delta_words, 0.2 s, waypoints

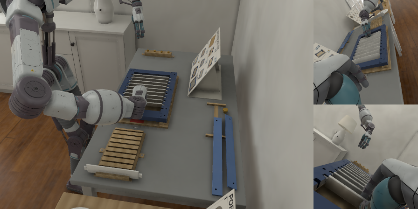R -78 880 1227, 9 84 54, 10 -54 83, 2, tips 21 46 153, 28 68 155, 5 68 155. L -121 744 1805, 1 100 0, -31 0 95, 50, tips 22 -23 153, 29 -93 155, 6 -93 154. Base. Camera 1736, 0 59 81, 100 0 0

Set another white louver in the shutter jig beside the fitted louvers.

R up 1 near 1 open 1t500500500i500501500m500500500 L right 0 open 1t500500500
